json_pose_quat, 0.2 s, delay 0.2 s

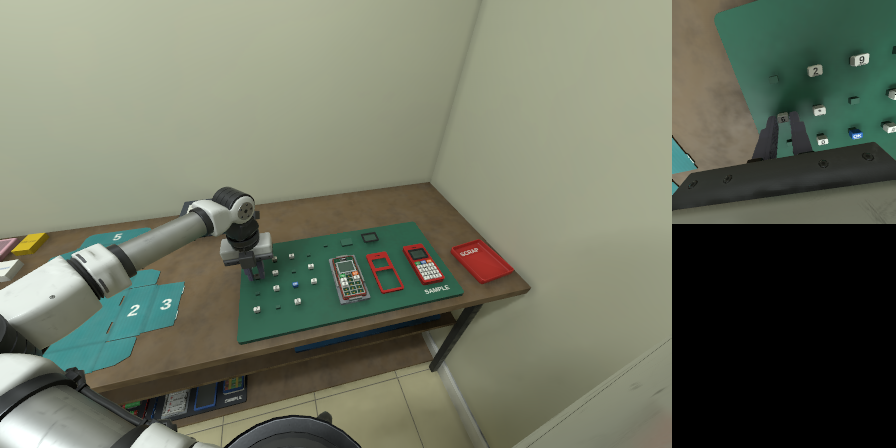R 709 -7 35, 0 0 -100, -18 -98 0, 18. Base. Camera 247 -33 568, 69 -30 -66, -40 -92 0
{"arm": {"position": [0.709, -0.007, 0.035], "rotation": [0.000, 0.996, -0.089, -0.002], "gripper": 0.018}, "base": [0.000, 0.000, 0.000]}

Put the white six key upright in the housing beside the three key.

{"arm": {"position": [0.709, -0.007, 0.040], "gripper": 0.012}}
